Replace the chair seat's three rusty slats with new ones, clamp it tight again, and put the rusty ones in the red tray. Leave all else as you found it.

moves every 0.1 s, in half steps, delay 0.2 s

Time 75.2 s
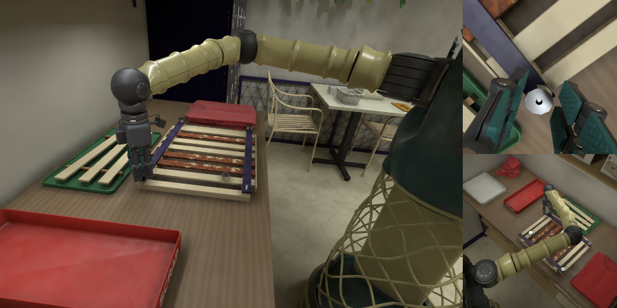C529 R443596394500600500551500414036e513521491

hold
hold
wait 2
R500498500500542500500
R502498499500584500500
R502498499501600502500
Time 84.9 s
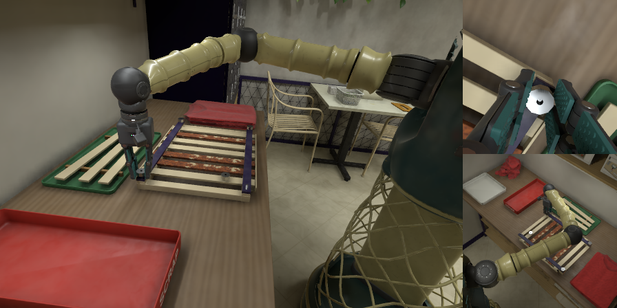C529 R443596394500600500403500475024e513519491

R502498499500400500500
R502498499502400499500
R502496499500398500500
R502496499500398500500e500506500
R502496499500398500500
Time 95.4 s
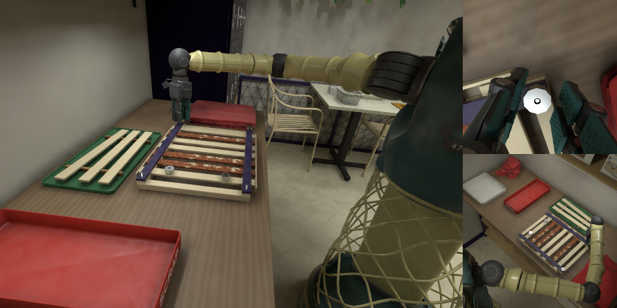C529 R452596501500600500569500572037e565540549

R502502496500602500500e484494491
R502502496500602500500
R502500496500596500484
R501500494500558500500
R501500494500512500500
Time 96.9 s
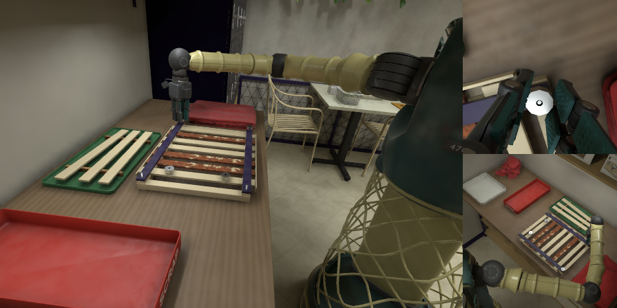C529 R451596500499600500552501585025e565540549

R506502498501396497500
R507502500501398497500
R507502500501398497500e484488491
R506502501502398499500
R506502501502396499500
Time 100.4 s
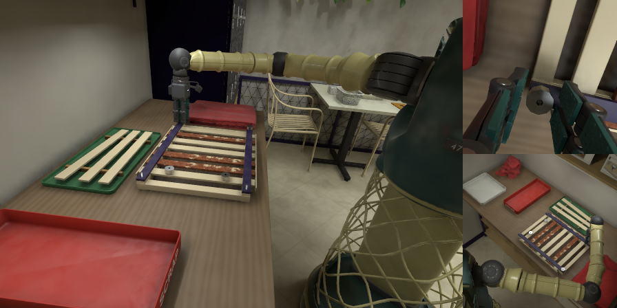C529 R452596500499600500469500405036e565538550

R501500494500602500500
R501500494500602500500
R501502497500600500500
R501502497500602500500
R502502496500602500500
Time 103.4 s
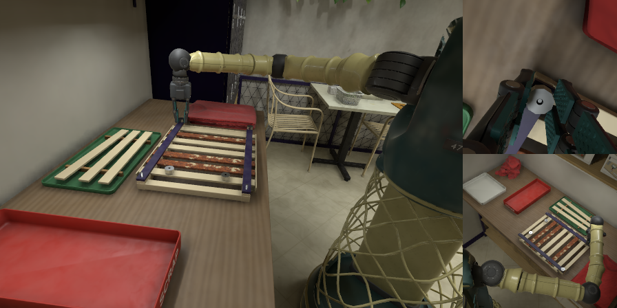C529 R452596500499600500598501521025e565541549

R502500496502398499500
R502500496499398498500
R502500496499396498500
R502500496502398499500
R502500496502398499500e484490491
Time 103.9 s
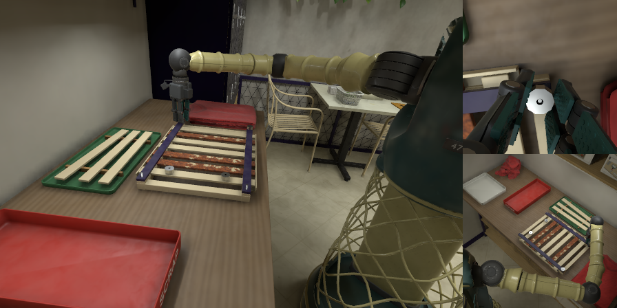C529 R452596500499600500540500592024e565540549

R502500496501398497500
R502500496499398498500
R502500496500398500500
R502500496500398500500
R502500496501398497500e484488491
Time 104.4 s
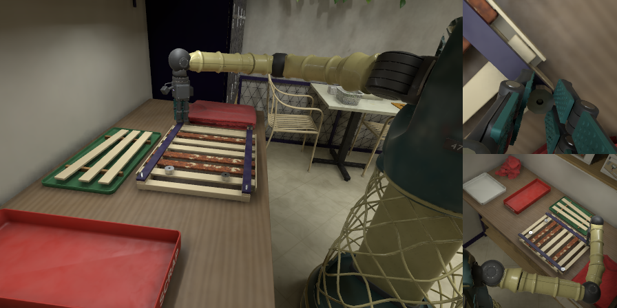C529 R452596500499600500448500586024e564539549

R502500496501398497500
R502500496500398500500
R502500496500398500500
R503500498500398500500
R502500496501398497500
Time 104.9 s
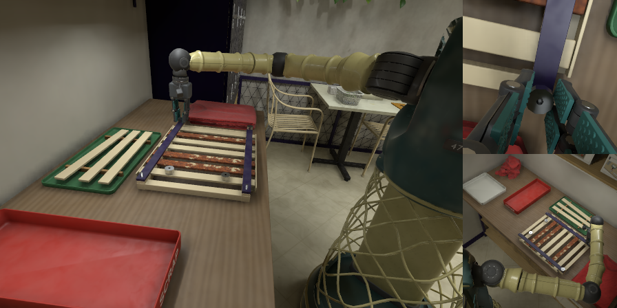C529 R452596500499600500400499508024e565539549

R502500496501398497500
R502502496500398500500e482488491
R502502496500398500500
R503502498502398499500
R502502496501398497500
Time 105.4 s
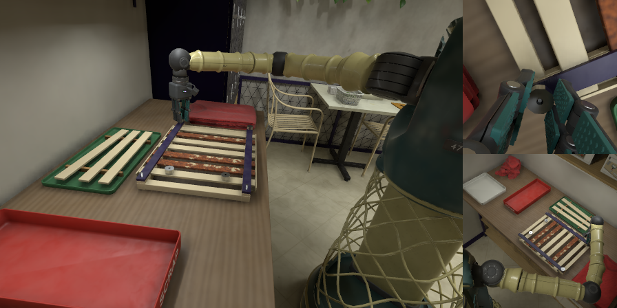C529 R452596500499600500444499417024e565538550

R502502496501410497514
R502502496500448500512
R502500496500494500500
R502500496500548500500
R502500496500586500500
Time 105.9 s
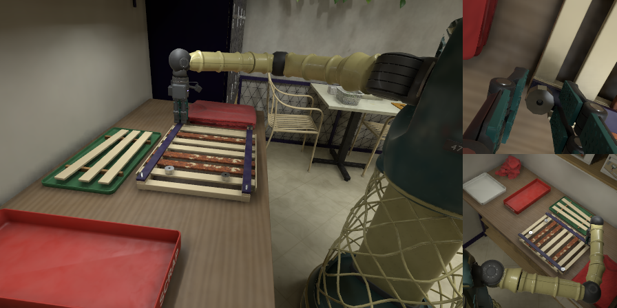C529 R452596500499600500499500400036e565538550

R502500496500600500500
R502500496500600500500e484490491
R502502496500602500500
R502502496500602500500
R502500496498602501500
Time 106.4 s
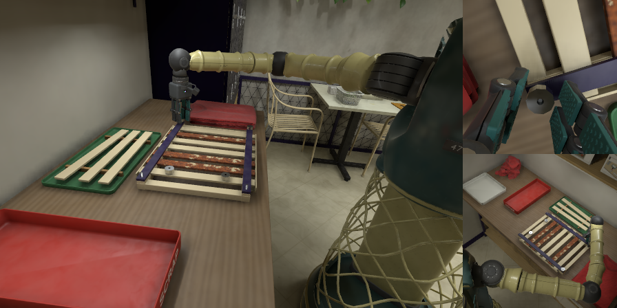C529 R452596500499600500428500430036e564538549

R502500496498600501500
R504500495500600500500
R502500496500602500500
R502500496500600500500
R502502496500600500500e483494490
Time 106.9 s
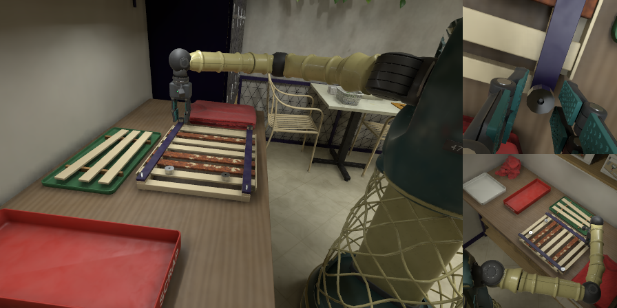C529 R452596500499600501404499527036e565539549

R502502496500602500500
R502500496498602501500
R504500495498600501500
R504500495500600500500
R502502496500602500500e484494491
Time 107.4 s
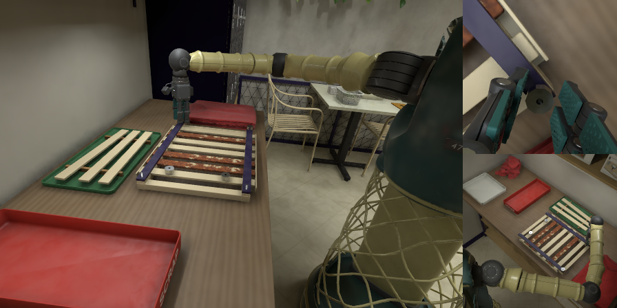C529 R452596500499600500457499590036e565539549

R502502496500602500500
R502500496500602500500
R501498494498602501500
R502502496500600500500
R502502496500600500500e484492491
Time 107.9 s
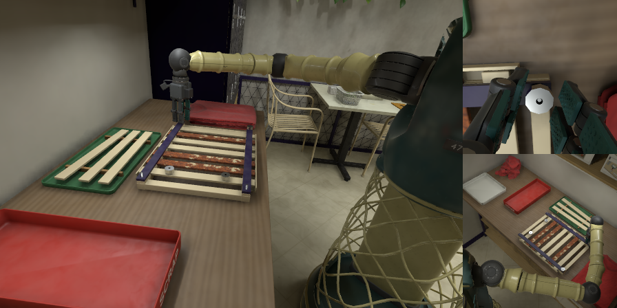C529 R452596500499600500549500587036e565540549

R502500496500602500500
R502500496500602500500
R502500496500602500500
R502502496500598500500
R502502496500566500500
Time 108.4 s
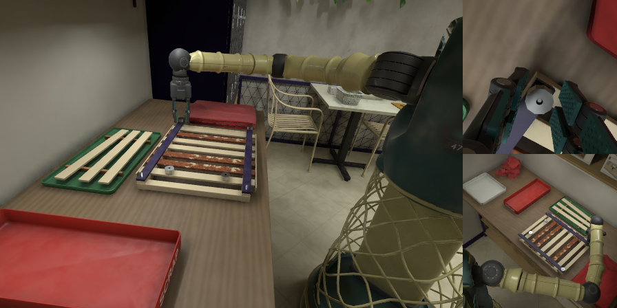C529 R452596500500600500600500501036e564540549

R502500496500526500500
hold
hold
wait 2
R502502496
R501504497
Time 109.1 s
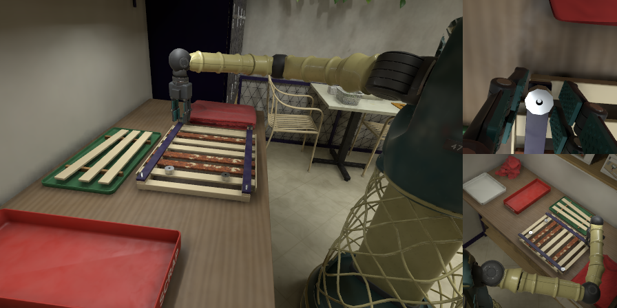C529 R452596500499600501596501471036e565541549

hold
hold
hold
R502498496500500500485
R502496496499492498500
R504498495499456498500
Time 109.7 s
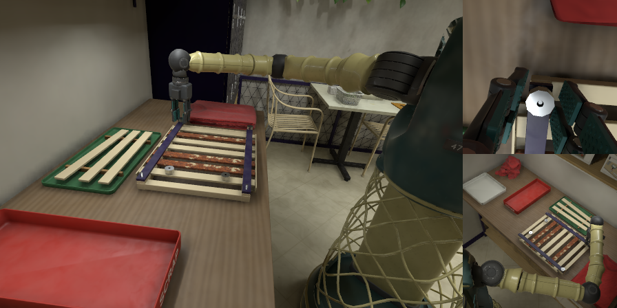C529 R451596500499600501596501472036e564541549

R501500494500418500500
R502500496500400500500e482488491
R502500496500398500500
R502500496499400498500
R502500496499398498500
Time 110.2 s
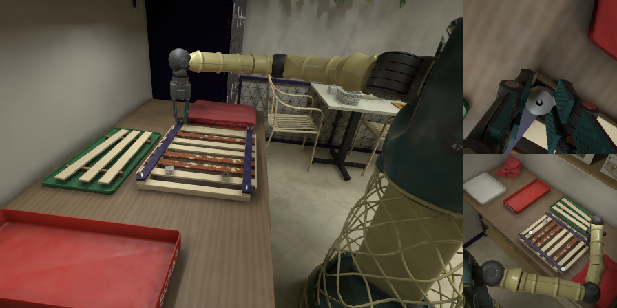C529 R451596500499600500595500531025e564540549

R504500495500398500500
R504500495502398499500
R504500495501398497500
R504500495501398497500
R505500497500398500500e486486493
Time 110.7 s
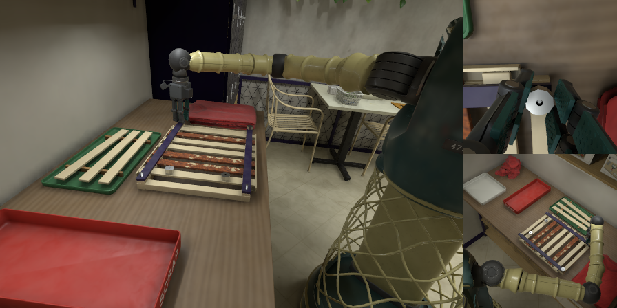C529 R451596500499600500530500595025e565540549

R505500497500398500500
R503500498501400497500
R503500498501398497500
R503500498502398499500
R503500498502398499500
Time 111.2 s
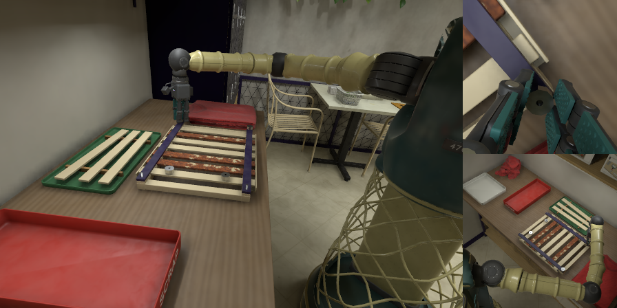C529 R451596500500600500440500580025e565539549

R503500498502398499500
R503500498500398500500
R502500499499398498500
R502500499502398499500
R502500499502400499500e484488491
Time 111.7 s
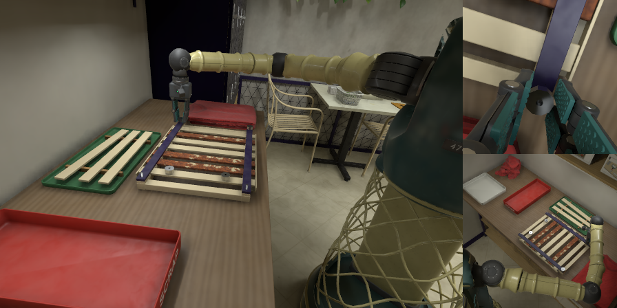C529 R452596500499600500400499497025e565539550

R502500499502400499500
R502500499502398499500
R502500499502398499500
R502500499502398499500
R502500499502400499514
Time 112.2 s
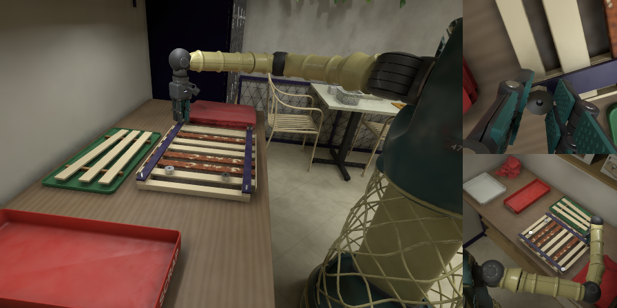C529 R452596500499600500444500417025e565538550

R501500497499424498511
R501500497499464498500
R501502497500516500500
R502502496502566499500e484488491
R502500496500594500500
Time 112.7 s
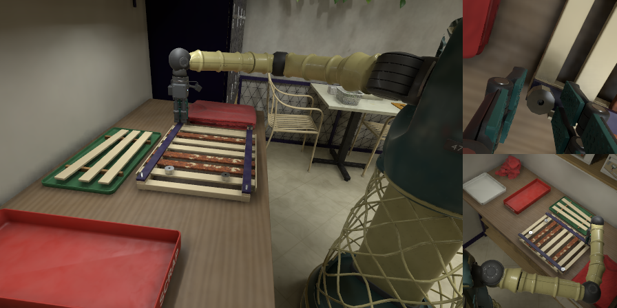C529 R451596500500600500496500400040e565538549

R501500494500600500500
R502500496500600500500
R504500495500600500500
R504500495500602500500
R502500496500602500500
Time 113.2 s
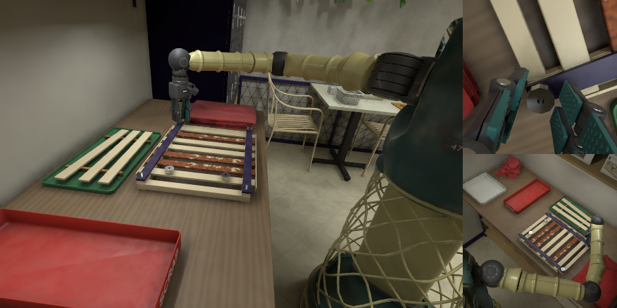C529 R452596500500600500419500442037e564538549

R502500496500602500500
R502502496500602500500
R502502496500600500500e484490491
R502500496500600500500
R502500496500602500500
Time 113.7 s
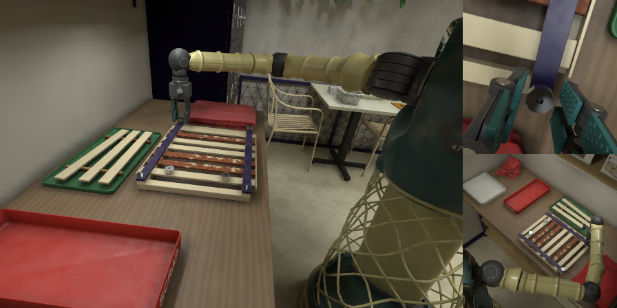C529 R451596500500600500403500524037e564539549

R501500494498600501500
R502500496500602500500
R502500496500602500500
R502502496500602500500
R504502495500602500500
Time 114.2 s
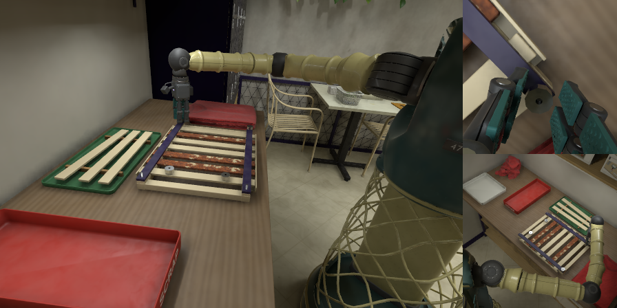C529 R451596500500600500472500596037e564539549

R504500495500602500500
R502500496500600500500e484492491
R502500496500600500500
R502500496500602500500
R502500496500600500500
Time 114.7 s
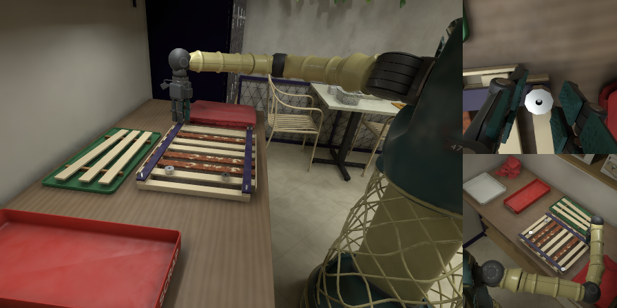C529 R452596500500600500562500579037e564539549

R502500496500600500500
R502502496500600500500
R502502496500602500500
R502502496500588500484e484492491
R502500496500550500500
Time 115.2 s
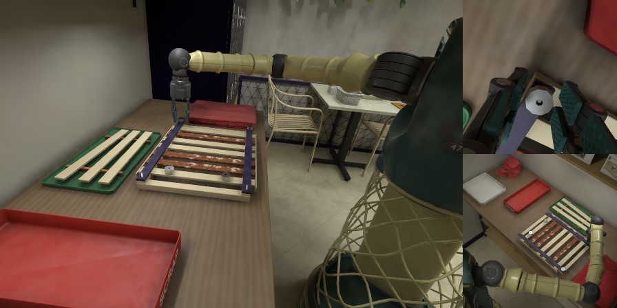C529 R452596500500600500600500505037e564541549

R501500494500502500500
R501500494500450500500
R501500494500412500500
R502500496499398498500
R502500496499398498500
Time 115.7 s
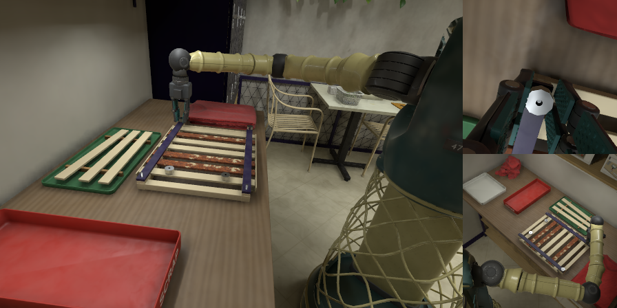C529 R452596500499600500600501498025e565540549

R502500496500398500500
R502500496500398500500
R504500495501398497500
R504500495502398499500e482486491
R504500495500398500500
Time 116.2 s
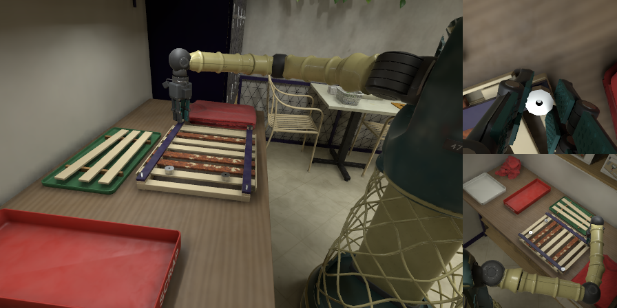C529 R451596500499600500552500586025e565540549

R504500495501398497500
R504500495501398497500
R504500495499398498500
R505500497500398500500
R505500497502398499500
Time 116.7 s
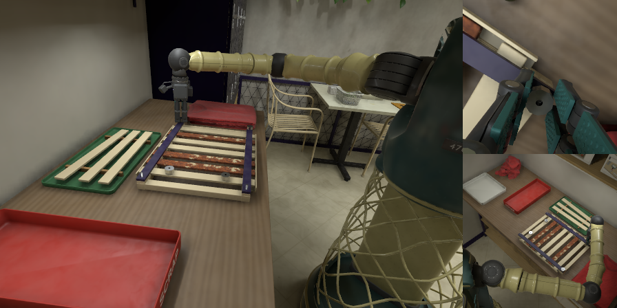C529 R451596500499600500469500595025e564539549

R503500498501398497500
R503500498501398497500e481490489
R503500498500398500500
R503500498500398500500
R503500498502398499500
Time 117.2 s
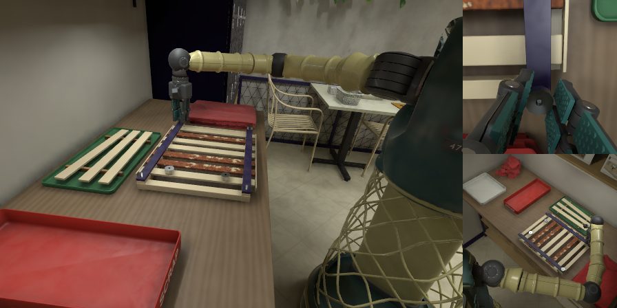C529 R451596500499600500405499530025e565539549

R502500499502398499500
R502500499502398499500e484488491
R502500499502400499500
R502502499502398499500
R502502499501398497500
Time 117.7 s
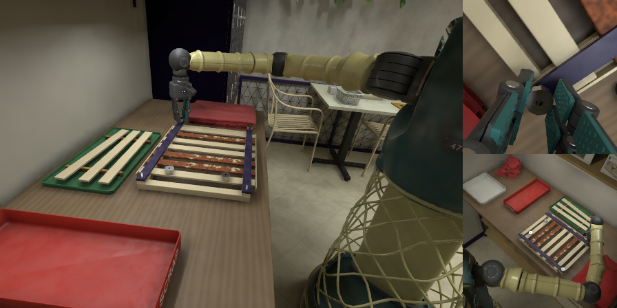C529 R452596500499600500427499432025e565538550

R502502499501398497500
R502502499502400499514
R502502499500432500511
R501502497500472500500
hold
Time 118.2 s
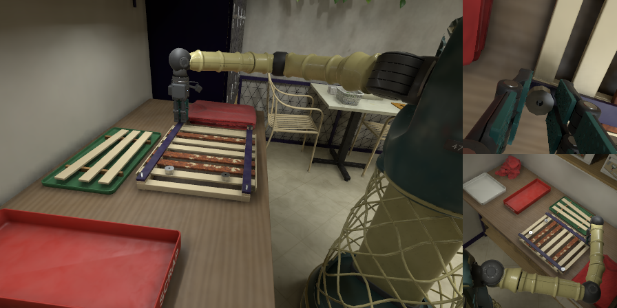C529 R452596500499600500503500400039e565538550

hold
R502500496
hold
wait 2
R502500496500540500500
R502500496500584500500e484492491
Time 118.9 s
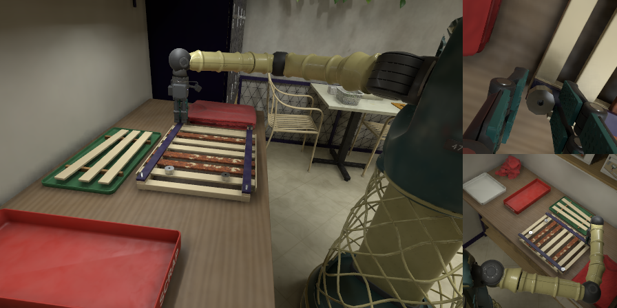C529 R451596500499600500505500400037e565538549

R502500496500600500500
R502500496500600500500
R502498496500600500500
R504500495500602500500
R504500495498602501500
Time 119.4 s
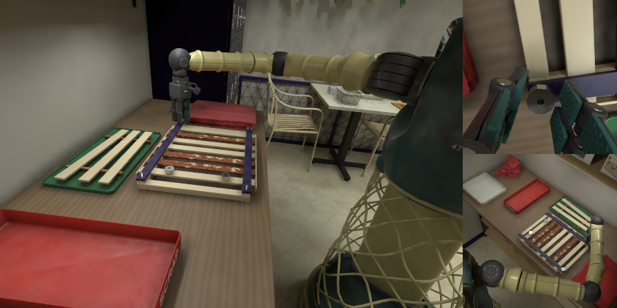C529 R451596500499600500441500419036e564538549

R502500496498602501500
R502500496499600498500e481492489
R502500496499602498500
R502500496500600500500
R502500496501600502500
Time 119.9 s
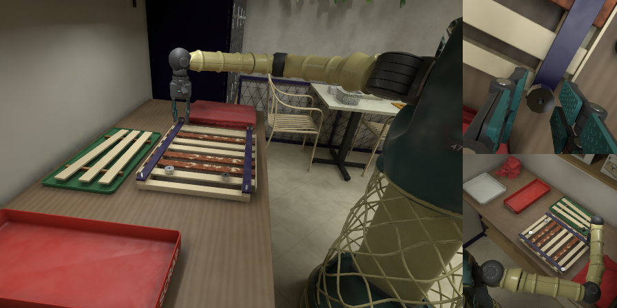C529 R452596500500600500400500501036e564539549

R502500496500602500500
R502502496500602500500
R502502496500600500500e484492491
R502500496500600500500
R502500496498602501500
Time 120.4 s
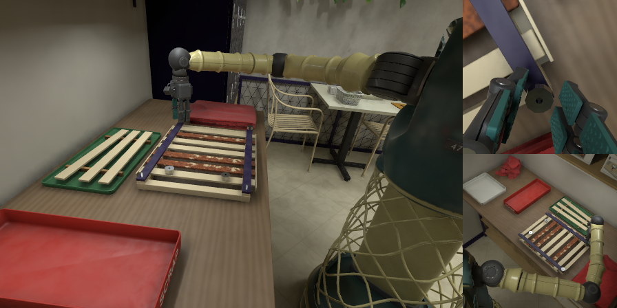C529 R451596500500600500443499582036e564539549

R503500493498602501500
R504500495500600500500
R502500496500600500500
R502500496500602500500
R502502496500602500500e484490491
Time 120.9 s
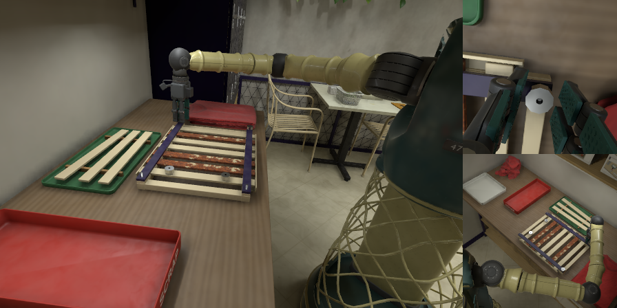C529 R452596500499600500542500591036e565540549

R502502496500600500500
R502500496500600500500
R501500494500602500500
R502500496500600500484
R502502496500574500500
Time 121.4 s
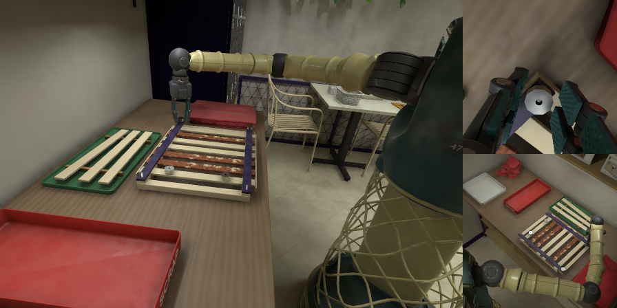C529 R452596500499600500598501518036e564540549

hold
R502502496499480498500
R502502496499432498500
R502502496500406500500
R502502496500398500500
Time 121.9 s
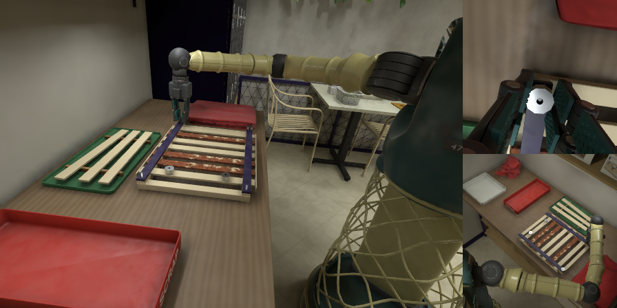C529 R451596500500600500599500490024e564540549

R503502498499398498500e486486493
R503502498501398497500
R502502496502398499500
R502502496500398500500
R502502496499398498500
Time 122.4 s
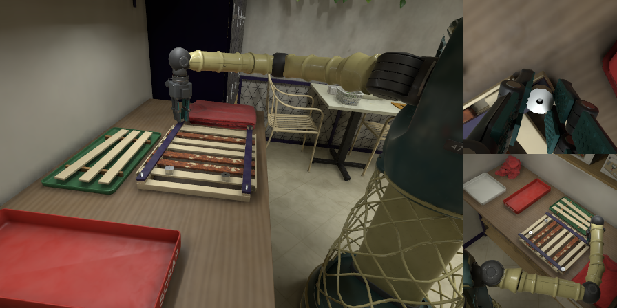C529 R451596500499600500574500568024e564539549

R503502498501396497500
R502502496502398499500
R502502496500398500500
R502502496499398498500
R503502498501398497500
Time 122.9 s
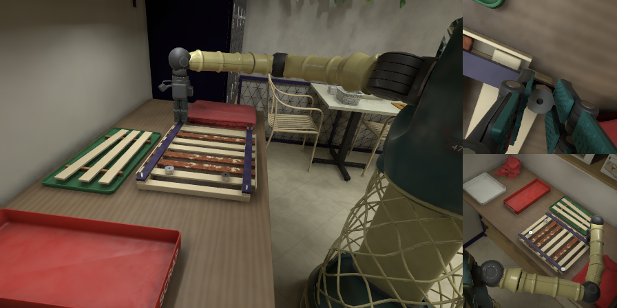C529 R451596500499600500487500599024e564539549

R503502498502398499500e488488493
R503502498500398500500
R502502496499398498500
R502502496501398497500
R502502496502398499500
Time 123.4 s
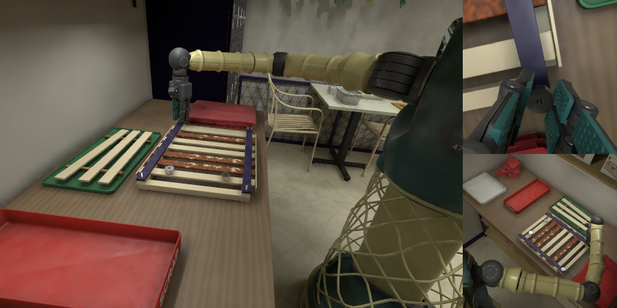C529 R451595500499600500408499539024e564538549

R502502496500398500500
R503502498499396498500
R503502498501398497500
R503502498502400499500e482488491
R502502496502398499500
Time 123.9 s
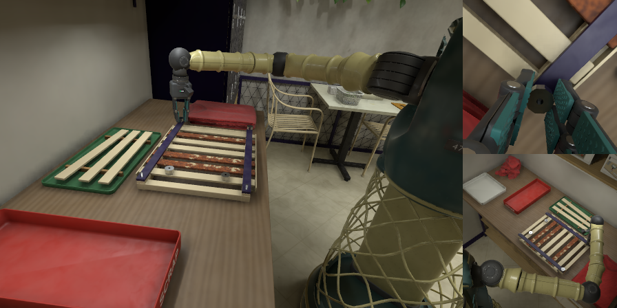C529 R451595500499600500415499447024e564539549

R502500496502398499500
R502500496499398498500
R501498497499406498504
R502496499500430500500
R502496496500456500500
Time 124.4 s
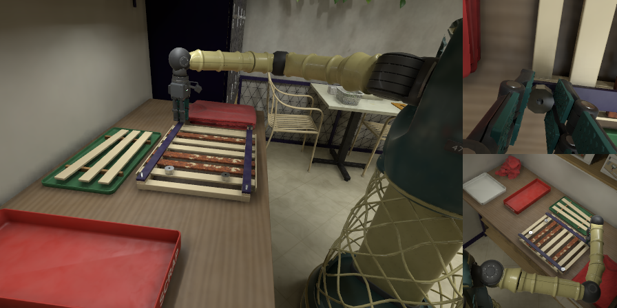C529 R452595500500600500493500400024e564538549

R502496496500480500500
R502498496502494499500
hold
R502500496500500500500
hold
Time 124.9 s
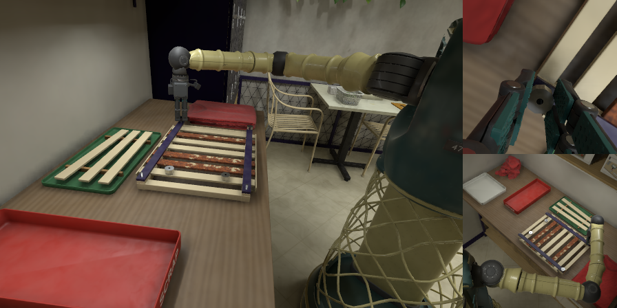C529 R451595500500600500521500402024e564538549

hold
R502486496500516500500
R503474493500530500500
R503478486500536500500
R500490476500538500500
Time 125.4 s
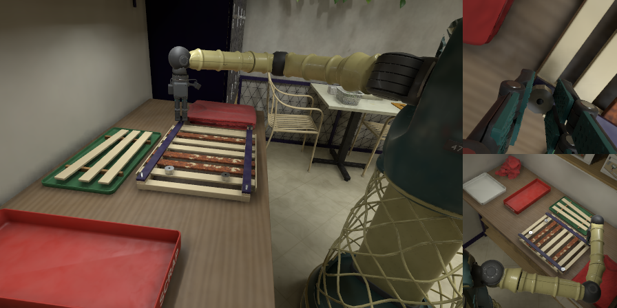C529 R451594500499600500517500401024e564538549

R499500460500538500500
R504506449499536498500
R517510450499536498500e479490487
R532514461500536500500e496494498
R546514476500536500500e513498508
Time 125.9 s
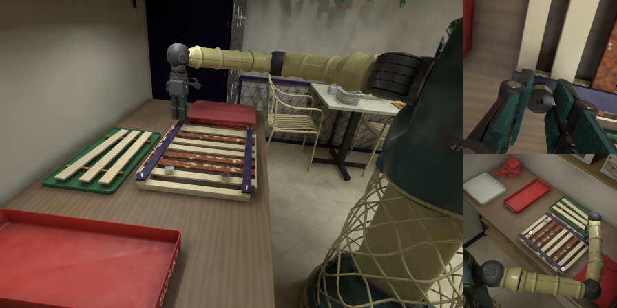C529 R452592492500600500479500402024e561537547

R555516485499536498500e521506513
R553516489499536498500
R545516491499538498500
R530516494499538498500
R517514496499536498500
